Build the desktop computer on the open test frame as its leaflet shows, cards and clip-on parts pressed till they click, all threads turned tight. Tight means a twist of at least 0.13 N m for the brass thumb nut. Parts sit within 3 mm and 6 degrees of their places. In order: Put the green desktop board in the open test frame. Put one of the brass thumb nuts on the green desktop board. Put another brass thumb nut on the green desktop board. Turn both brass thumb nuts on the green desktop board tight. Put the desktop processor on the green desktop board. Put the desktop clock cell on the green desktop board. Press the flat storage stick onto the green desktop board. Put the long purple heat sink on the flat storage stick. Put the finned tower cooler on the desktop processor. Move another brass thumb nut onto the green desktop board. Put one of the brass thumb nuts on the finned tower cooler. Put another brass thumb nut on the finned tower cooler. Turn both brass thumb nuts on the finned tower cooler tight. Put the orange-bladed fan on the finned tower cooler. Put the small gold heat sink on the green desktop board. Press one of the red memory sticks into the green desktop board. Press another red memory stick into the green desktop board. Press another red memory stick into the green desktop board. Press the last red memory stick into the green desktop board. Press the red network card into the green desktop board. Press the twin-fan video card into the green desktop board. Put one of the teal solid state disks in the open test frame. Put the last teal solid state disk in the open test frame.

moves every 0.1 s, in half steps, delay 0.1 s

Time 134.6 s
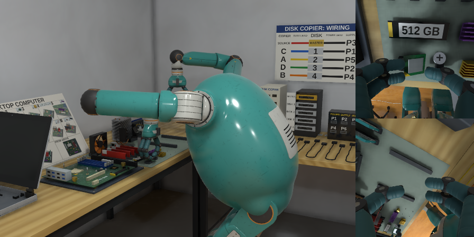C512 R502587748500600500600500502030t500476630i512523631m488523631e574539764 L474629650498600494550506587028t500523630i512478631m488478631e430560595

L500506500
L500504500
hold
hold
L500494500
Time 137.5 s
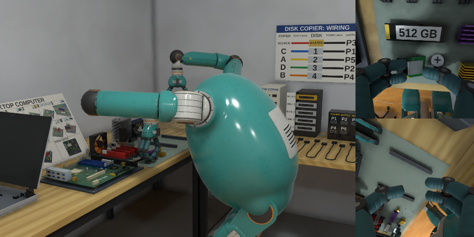C512 R502587748500600500600500502030t500476630i512523631m488523631e574539764 L474629651498600494549506587021t500520630i512481630m488481630e430560596

L500506500
L500504500
L500504500
L500500500
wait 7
L500502500
hold
hold
L500504500
hold
Li500499501m500500501
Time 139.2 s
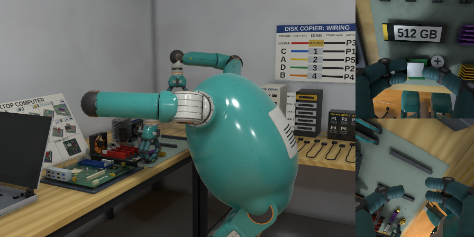C512 R502587748500600500600500502030t500476630i512523631m488523631e574539764 L474630651498600495550505587022t500520630i512481630m488481630e430561596

Lt500501500
Lt500497500i500502501m500502501
L500502500t500495500i500505500m500505500
Lt500500501
Lt500500499i500501500m500501500
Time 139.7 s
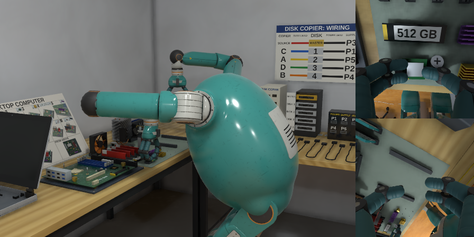C512 R502587748500600500600500502030t500476630i512523631m488523631e574539765 L474630651498600495549505587019t500519630i512483631m488483631e430561596

Lt500497497i500501499m500501499
L500502500t500495497i500501499
hold
Li500502499m500502499
Li500503499m500503499
Lt500495498
hold
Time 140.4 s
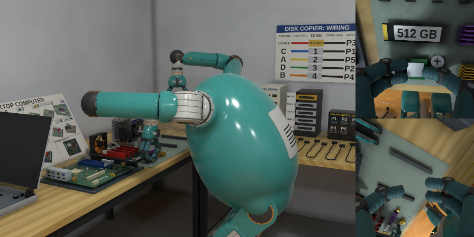C512 R502587748500600500600500502030t500476630i512523631m488523631e574539765 L474630651498600495550505587019t500519629i512483630m488483630e430561596

L500500500
L499490498
L497478497t500494497i500504498m500504498
L475468484
L445464467
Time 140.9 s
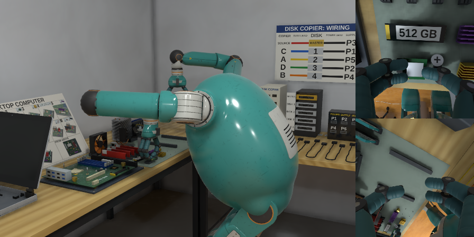C512 R502587748500600500600500502030t500476630i512523631m488523631e574539764 L474628651498600495550505587019t500519630i512482631m488483631e430560595

L418470452502500499500
L403478440
L395484437502498499500
L395488437502498499500e518484395
L395492437502500499500e523486402
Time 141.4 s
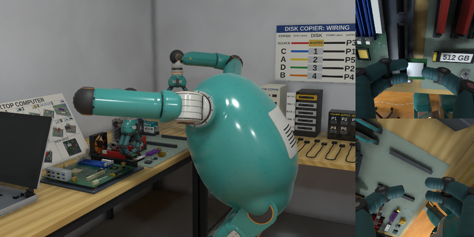C512 R502587748500600500600500502030t500476630i512523631m488523631e574539764 L452621638499600497549503587019t500519630i512482630m488483630e430555569

L394494435502500499500e526490415
L394494435502500499500e526492428
L395494437502500499500
L395496437502500499500
L398498438502500499500
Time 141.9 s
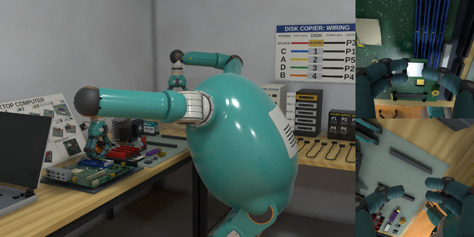C512 R502587748500600500600500502030t500476630i512523631m488523631e574539764 L424619621500600500549500587019t500519630i512482630m488483630e437552548

L420516451502500499500
L448538470
L476536488501500502500
hold
hold
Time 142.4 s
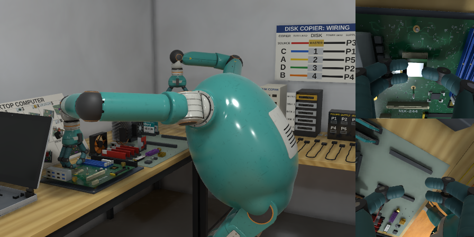C512 R502587748500600500600500502030t500476630i512523631m488523631e574539764 L406624610501600502549498587019t500519630i512482630m488483630e439555544

hold
L500500500
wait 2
L501502502
L499502503498500501500
L499504503
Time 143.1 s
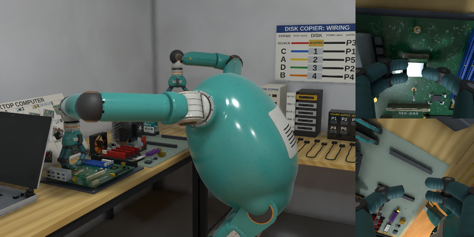C512 R502587748500600500600500502030t500476630i512523631m488523631e574539764 L406624610500600502549498587019t500519630i512482630m488483630e439555543

L501504502
L500508500
L500508500
L500508500
L500506500
